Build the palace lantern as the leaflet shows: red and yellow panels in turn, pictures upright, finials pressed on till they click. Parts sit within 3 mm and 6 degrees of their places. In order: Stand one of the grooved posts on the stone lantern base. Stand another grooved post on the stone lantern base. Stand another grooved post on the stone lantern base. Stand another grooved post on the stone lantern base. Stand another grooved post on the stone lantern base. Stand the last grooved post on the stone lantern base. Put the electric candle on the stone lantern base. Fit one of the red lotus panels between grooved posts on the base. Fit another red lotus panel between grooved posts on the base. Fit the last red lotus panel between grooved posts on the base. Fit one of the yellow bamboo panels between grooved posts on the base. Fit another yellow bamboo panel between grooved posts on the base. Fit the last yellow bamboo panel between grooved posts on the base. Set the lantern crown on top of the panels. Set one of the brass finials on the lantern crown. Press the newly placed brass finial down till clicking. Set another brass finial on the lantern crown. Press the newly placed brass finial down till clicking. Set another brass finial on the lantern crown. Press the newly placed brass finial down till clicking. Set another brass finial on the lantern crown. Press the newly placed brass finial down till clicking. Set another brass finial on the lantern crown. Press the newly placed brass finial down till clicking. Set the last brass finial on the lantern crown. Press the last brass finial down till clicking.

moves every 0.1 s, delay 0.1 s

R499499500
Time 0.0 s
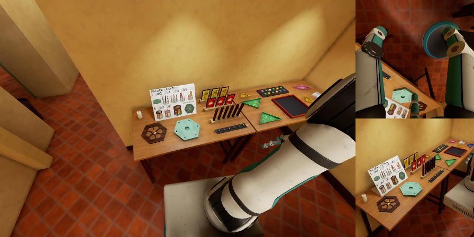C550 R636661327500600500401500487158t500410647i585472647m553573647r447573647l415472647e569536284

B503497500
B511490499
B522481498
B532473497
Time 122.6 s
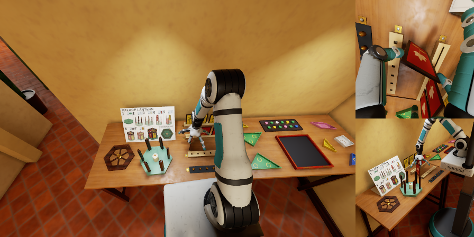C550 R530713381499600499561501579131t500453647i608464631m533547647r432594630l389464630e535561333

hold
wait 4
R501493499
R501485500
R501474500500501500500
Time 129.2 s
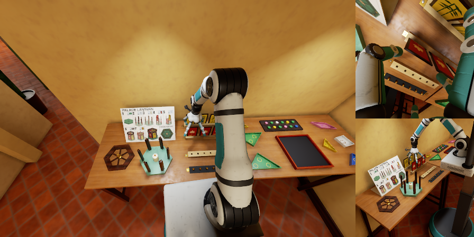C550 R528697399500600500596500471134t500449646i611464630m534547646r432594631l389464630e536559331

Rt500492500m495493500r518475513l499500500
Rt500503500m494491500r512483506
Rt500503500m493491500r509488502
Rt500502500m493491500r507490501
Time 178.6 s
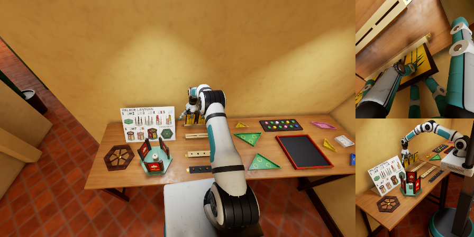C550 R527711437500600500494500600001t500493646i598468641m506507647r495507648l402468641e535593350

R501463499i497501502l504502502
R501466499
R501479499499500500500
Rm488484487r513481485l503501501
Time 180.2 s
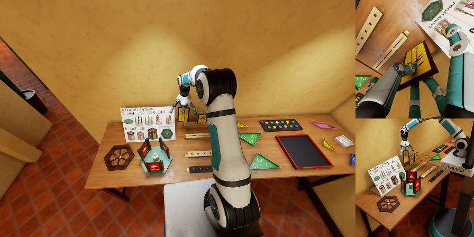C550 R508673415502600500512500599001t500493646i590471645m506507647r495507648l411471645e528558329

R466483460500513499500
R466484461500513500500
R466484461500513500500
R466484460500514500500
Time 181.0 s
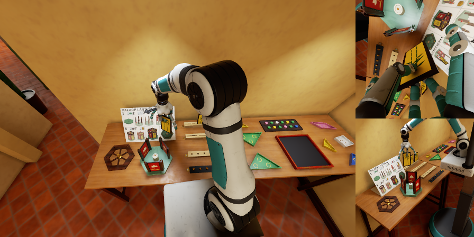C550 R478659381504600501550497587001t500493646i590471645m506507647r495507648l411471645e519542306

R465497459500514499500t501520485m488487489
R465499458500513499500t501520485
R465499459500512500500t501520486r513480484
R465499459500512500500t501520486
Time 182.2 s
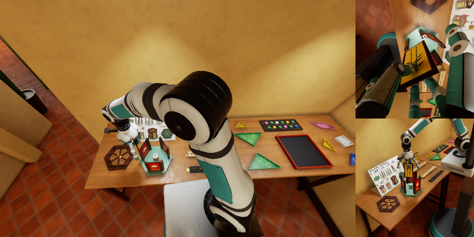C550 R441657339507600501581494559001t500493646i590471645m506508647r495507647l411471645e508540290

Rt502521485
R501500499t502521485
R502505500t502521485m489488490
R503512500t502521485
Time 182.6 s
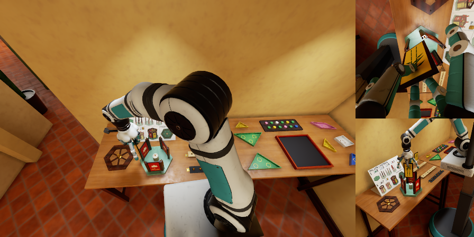C550 R441658339507600501581494559001t500493646i590471645m506508647r495507647l411471645e508540290

R503518500t502521485
R503520500t502521485
R502518500t502521485
R502516499t502521485
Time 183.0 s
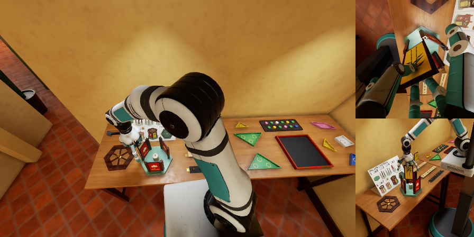C550 R441665340507600501581494559001t500493646i590471645m506508647r495507647l411471645e505542292

R501516499t502521485
R501516499t502521485m489488491
R501510499t502521485
Rt502521485
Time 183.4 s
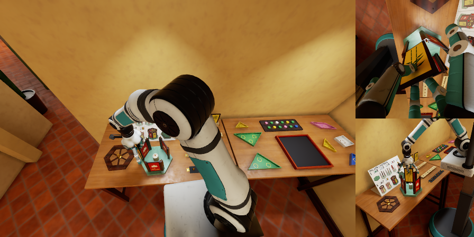C550 R442673340507600501581494559001t500493646i590471645m506508647r495507647l411471645e502545295

Rt502521485
Rt503521484r513479482
R501501499t503521484
R501515499t503521485
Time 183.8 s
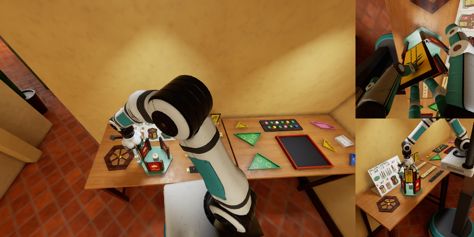C550 R442673340507600501581494559001t500493646i590471645m506508648r495507647l411471645e502545295

R501530499t503521485
R501536498t503521485
R500534498t503521485
R501531499t503521485r513478482
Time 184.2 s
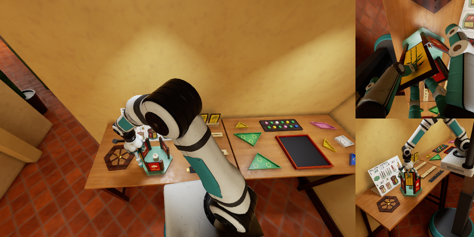C550 R441685340507600501581494559001t500494646i590471645m506508648r495507647l411471645e497550298

R501528499t503521485
R501525499t503521485m489489491
R501523498t503521485m486484486r512479483
R502521498t503521485
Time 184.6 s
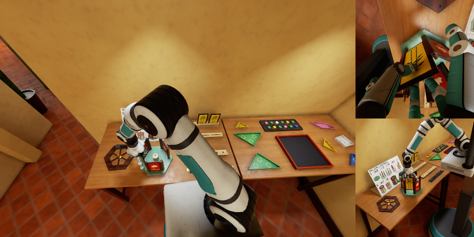C550 R441698340507600501581494559001t500494646i590471645m506508648r495507647l411471645e491556302

R501519499t503521485
R501516499t503521485m487484486
R501513499t503521485
R501507499t503521485
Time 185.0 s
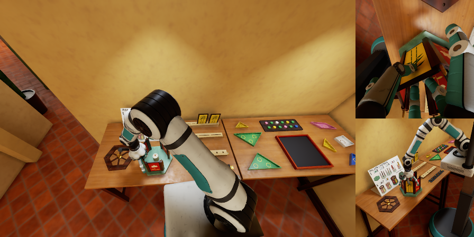C550 R441707339507600501581494559000t500493646i590471645m506507647r495507647l411471645e487561305

Rt503521485r512478483
Rt503521485
Rt503521485
Rt502516489m490488490r509483488
Rt501506497m496496497r503494497
R501498499t500499500m500501500r500501500
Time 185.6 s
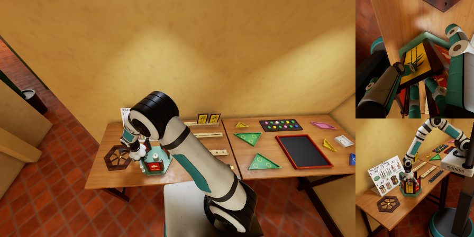C550 R441709339507600501581494559001t500493646i590471645m506507647r495507647l411471645e486563305

hold
Rt500500499m500500499r500500499
Rt500500499m500500499r500500499
Rt500498499m501502499r499502499
Rt500493499i508497496m502504499r496505499l492497496
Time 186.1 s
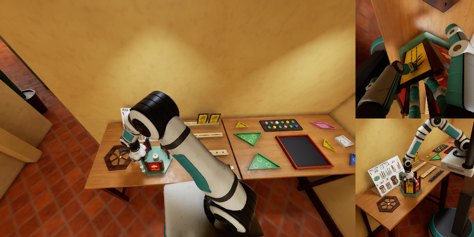C550 R441708339507600501581494559006t500490646i590471645m508509648r493509648l411471645e486562305

Rt500489500i513496493m504506499r495507499l487495492
Rt500492501i513496492m503505500r496505500l487495492
R501494499t500497501i513496491l487496491
R501486500i511496491l491497493
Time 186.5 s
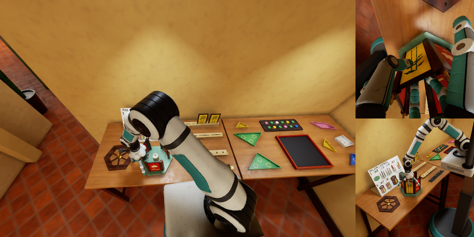C550 R441708339507600501581494559021t500481646i602467638m511515646r489515647l399467638e486562305

R501475500i508497493l492498494
R502463499i505498496l494498496
R506459502l496499497
R512462508500499500500
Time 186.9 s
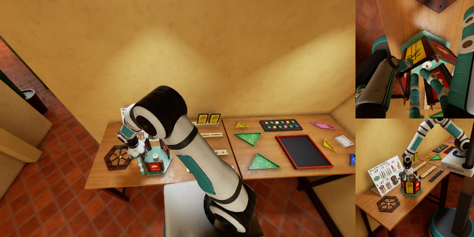C550 R442696339506600501581494559022t500481647i612463630m511515647r489515647l388464630e491556302

R521473517500496500500l500500499
R531487525500494500500l498499498
R537497530499493500500l497499497
R539500533499492500500
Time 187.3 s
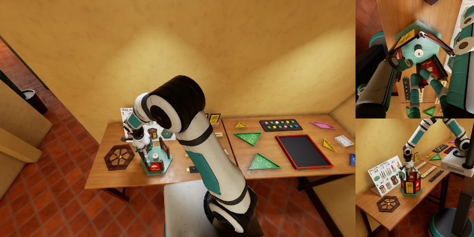C550 R451687349506600501577495564022t500481647i613463630m511515647r489515647l389464631e500549302

R540500534500491500500
R541500533500490500500
R541501533500490500500
R540501533500490500500
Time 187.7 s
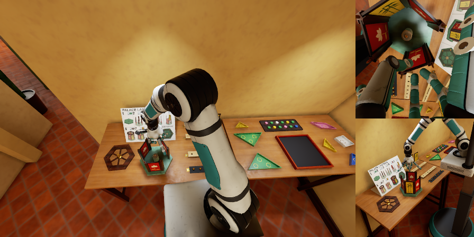C550 R469687363505600500567496574022t500481647i612463630m511515647r489515647l388464630e507549309

R540501533500489501500
R541501533500489501500
R541501533500489500500
R540500533500488500500
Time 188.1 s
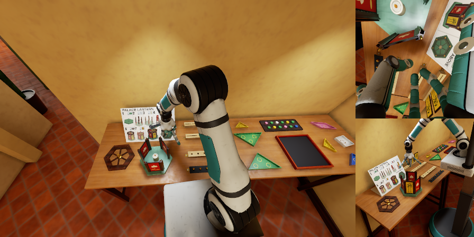C550 R486688378503600500554498584022t500481647i612463630m511515647r489515647l388464630e515550316

R540500533500488500500
R541501534500488500500
R541501534500488500500
R540501533500488500500
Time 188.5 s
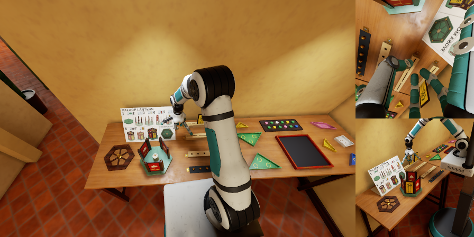C550 R503689394503600500537499593022t500481647i612463630m511515647r489515647l389464630e523554323

R540500533501488500500
R541501533500489501500
R541501533500489501500
R540501533500489500500
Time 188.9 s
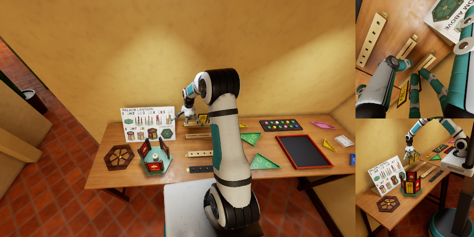C550 R520690409501600500521500598022t500481647i612463630m511515647r489515647l389464630e530559331

R540500533501490500500
R540501533501491500500
R541501533500491500500
R540501533500491501500
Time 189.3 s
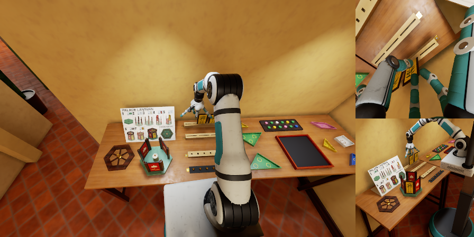C550 R537691424501600500505500600022t500481647i612463630m511515647r489515647l389464630e538568339

R537504531501493501500
R533511527501494500500
R524522519501496500500
R512534509
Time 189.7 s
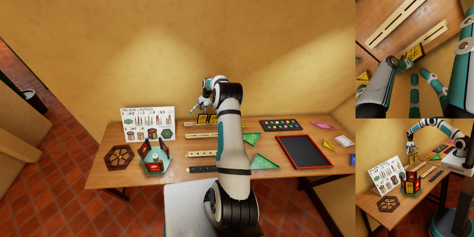C550 R552694437500600500495500600022t500481647i612463630m511515647r489515647l389464630e546581346

R504537502
R501532499
R500525499
R500518499
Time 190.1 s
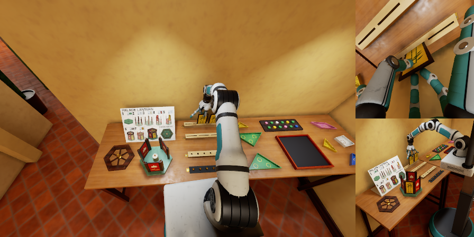C550 R554709438500600500494500600022t500481647i612463630m511515647r489515647l389464630e548593350

R500511499500499500500
hold
hold
hold
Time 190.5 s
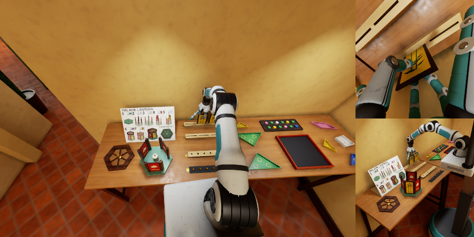C550 R553714438500600500493500600022t500481647i612463630m511515647r489515647l389464630e548597351

hold
hold
R500499499
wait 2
Rt500503500m498497500r502497500l499499499
Rt500505500m497496500r503496500
Rt500505500m497496500r503496500
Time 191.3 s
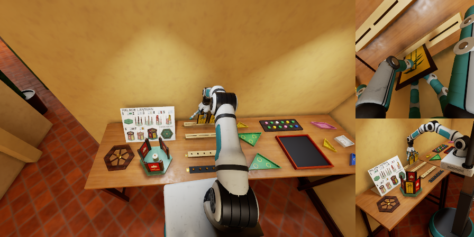C550 R553714438500600500493500600019t500483647i612463630m511514647r489514647l389464630e548597351

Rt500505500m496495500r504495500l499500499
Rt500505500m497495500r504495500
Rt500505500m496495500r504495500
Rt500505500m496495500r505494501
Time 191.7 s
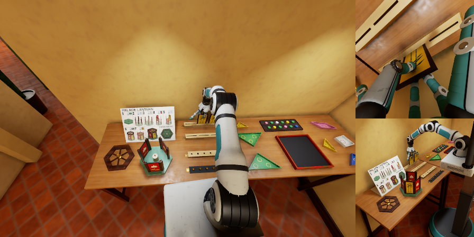C550 R553714438500600500493500600007t500489647i612463630m507509648r493509648l389464631e548597351

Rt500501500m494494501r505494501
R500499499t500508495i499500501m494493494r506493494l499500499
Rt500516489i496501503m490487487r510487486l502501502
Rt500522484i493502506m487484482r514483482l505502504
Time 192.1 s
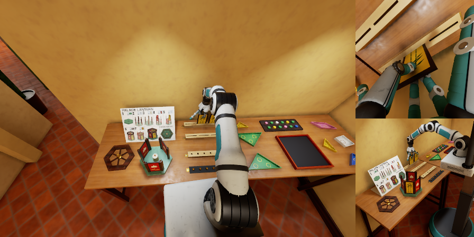C550 R553714438500600500493500600002t500491647i612463630m506506649r494506650l390464632e548597351

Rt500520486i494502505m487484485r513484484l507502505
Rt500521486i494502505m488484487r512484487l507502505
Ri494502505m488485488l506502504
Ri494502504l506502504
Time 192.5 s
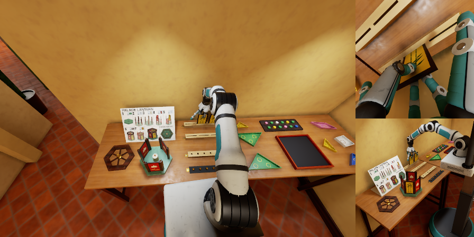C550 R553714438500600500493500600000t500492646i604466636m506506646r495506647l397467637e548597351

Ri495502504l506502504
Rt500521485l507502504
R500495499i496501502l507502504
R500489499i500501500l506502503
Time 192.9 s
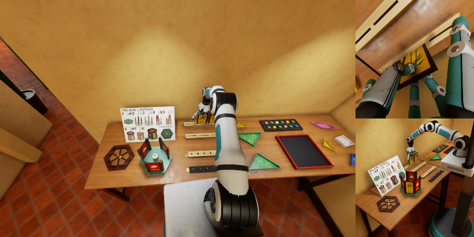C550 R553714438500600500493500600000t500492646i599468640m506506647r495506647l405469642e548597351

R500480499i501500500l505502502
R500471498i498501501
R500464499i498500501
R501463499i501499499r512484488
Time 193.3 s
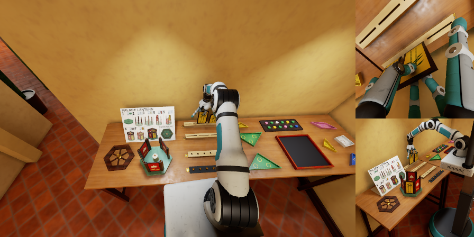C550 R553704438500600500493500600000t500492646i596469642m506507647r495506647l411471645e548591350

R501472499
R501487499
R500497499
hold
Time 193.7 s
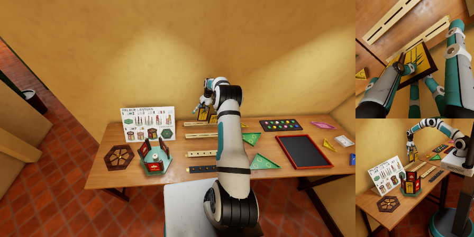C550 R553695439500600500493500600000t500492646i596469642m506507647r495506647l411471645e548585348

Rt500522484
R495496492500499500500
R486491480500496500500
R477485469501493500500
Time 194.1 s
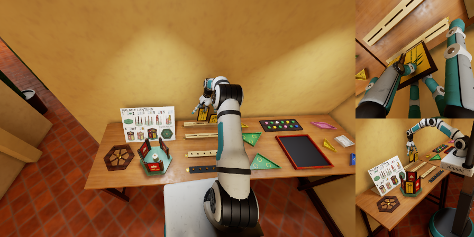C550 R551694436500600500492500600000t500492646i597468642m506507647r495506647l411471645e547584347

R471481462501491500500
R469480460500489500500m489485489r511485488
R468481460500488501500
R468481460500487501500
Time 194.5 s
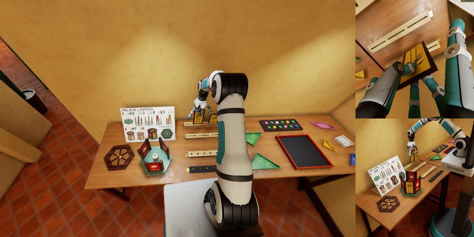C550 R539686421500600501477499597000t500492646i597468642m506507647r495506647l411471645e542567338

R469480459499486500500
R469480459499485500500
R469481460500485501500
R469481459500485501500t500523483
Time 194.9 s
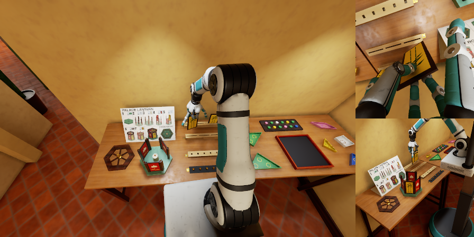C550 R525678403499600502457498590000t500492646i597468642m506507647r495506647l411471645e536553325

R469480459500485500500
R470480460500485500500
R470481460500484501500
R469481460499484501500
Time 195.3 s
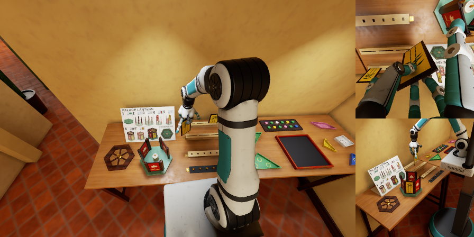C550 R511670386499600503438497578000t500493646i597468642m506507647r495507648l411471645e532542311

R469481460499485500500
R469481460500486500500
R470481459500486501500
R470484458500487501500
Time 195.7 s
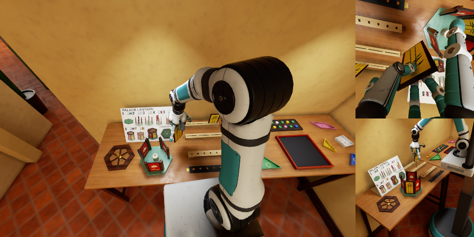C550 R497662368498600503421497562000t500493646i597468642m506507647r495507648l411471645e530536296

R468488458500487501500
R469492461500488501500
R473494465500491501500
R479495472500494500500
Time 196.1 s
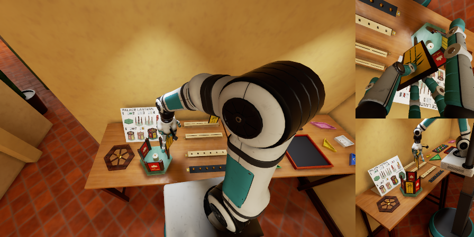C550 R484658351497600503411496546000t500493646i597468642m506507647r495507648l411471645e531532284

R485497480499495500500
R491499487499497501500t500523482r511485489
hold
hold
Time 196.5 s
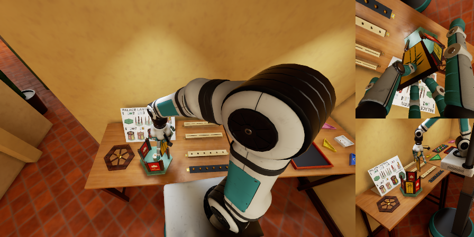C550 R478657343497600503409496541001t500493646i597468642m506507647r495507648l411471645e531531280

hold
hold
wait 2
R502500500
hold
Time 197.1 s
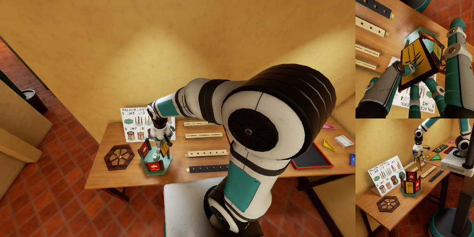C550 R478657343496600502409496541001t500494645i597468642m506507648r495507648l411471645e531531280

hold
hold
R498503500502500504500
R496507501504500508500
